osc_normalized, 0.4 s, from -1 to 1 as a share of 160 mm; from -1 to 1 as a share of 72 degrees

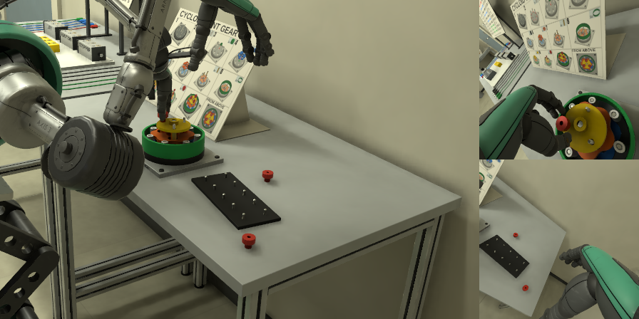R 342 -415 1213, 0 0 -100, 100 0 0, 96, tips 15 -12 123, 21 106 124, 4 106 125, -13 107 122, -28 104 102. L 476 6 963, 1 -1 -100, -56 -83 0, 32, tips 16 -23 124, 24 -71 125, 6 -71 125, -10 -40 66, -21 -39 59. Base. Camera -218 -1182 1469, 56 71 -41, 80 -59 7

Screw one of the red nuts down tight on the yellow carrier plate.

[0.000, 0.000, 0.000, 0.000, 0.000, 0.000, -1.00, 0.000, 0.000, 0.000, 0.000, 0.000, 0.000, 0.000, 0.000, 0.000, 0.000, 0.000, 0.000, 0.000, 0.000, 0.000, -0.002, -0.005, 0.002, 0.001, -0.003, 0.235, 0.33, 0.000, 0.000, 0.000, 0.000, 0.000, 0.000, 0.000, 0.000, 0.000, 0.000, 0.000, 0.000, 0.000, 0.000, 0.000, 0.000, 0.000, 0.000]
